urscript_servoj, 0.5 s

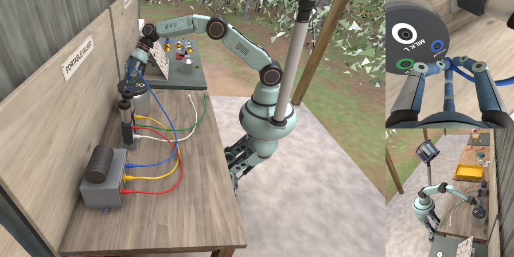R joints -3 46 55 39 56 -75, 720 168 1064, 31 54 -78, 39 67 63, 9, tips 0 -8 143, 15 6 146, -13 4 145. Torso joints 288. Base. Camera 215 1187 1607, 10 -77 -63, -98 -20 8
servoj([-0.0482, 0.8030, 0.9528, 0.6855, 0.9770, -1.3137])
rq_move(239)
set_thumb([0.000, -0.008, 0.143])
set_index([0.015, 0.006, 0.146])
set_middle([-0.013, 0.004, 0.145])
set_torso([0.288])
set_base([0.000, 0.000, 0.0000])

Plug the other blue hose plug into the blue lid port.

servoj([-0.0474, 0.8199, 0.9673, 0.7054, 0.9543, -1.3439])
rq_move(255)
set_thumb([0.000, -0.004, 0.141])
set_index([-0.009, 0.001, 0.133])
set_middle([0.007, 0.000, 0.134])
